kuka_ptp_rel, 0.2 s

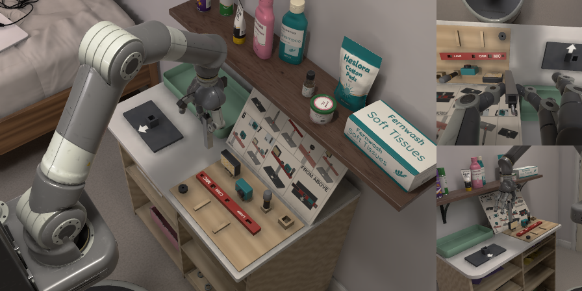R joints -8 30 13 100 -23 59 -84, 583 178 220, 0 2 -100, -4 100 2, 13, tips 0 -17 175, 30 94 176, 0 19 178, -30 94 176. Torso joints 714. Camera 8 -733 1371, 36 54 -76, 83 -56 0

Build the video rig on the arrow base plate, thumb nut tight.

PTP_REL {A1 -4.79, A2 1.56, A3 0.72, A4 -1.25, A5 -0.50, A6 -0.39, A7 5.83}
GRIP(0.1)
